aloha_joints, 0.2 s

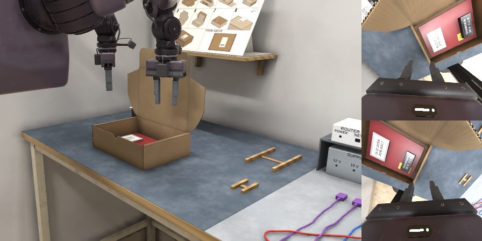R joints 118 26 -120 107 -66 18 -37, 457 -100 1008, 1 1 -100, 43 -90 0, 42. L joints 118 41 -124 104 -70 17 -67, 487 206 1009, 0 -2 -100, -61 -80 1, 43. Torso joints 771. Base. Camera -328 -829 1239, 73 63 -26, 65 -76 2
[2.064, 0.708, -2.164, 1.808, -1.217, 0.301, -1.177, 0.39, 2.056, 0.456, -2.101, 1.870, -1.148, 0.317, -0.650, 0.38, 0.771, 0.000, 0.000, 0.000]

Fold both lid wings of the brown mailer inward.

[2.104, 0.743, -2.184, 1.767, -1.214, 0.351, -1.398, 0.36, 2.106, 0.495, -2.121, 1.868, -1.149, 0.357, -0.842, 0.38, 0.771, 0.000, 0.000, 0.000]
